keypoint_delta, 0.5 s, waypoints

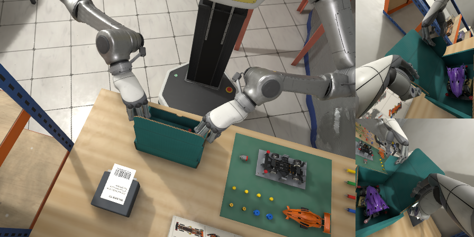R -74 720 336, 4 93 -36, 47 -34 -82, 27, tips 15 29 134, 26 72 136, 7 72 135, -11 43 72. L 132 720 278, -23 93 -29, 82 34 46, 24, tips 15 -31 134, 25 -70 135, 7 -72 135, -11 -45 65. Base. Camera 1747, 6 90 42, 100 -7 0

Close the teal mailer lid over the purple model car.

R528498499485498497461490481t500501499i500503500m500503500r500500500 L473498514519501493524491462t499506500i500494500m500496500r500501506 B500500500
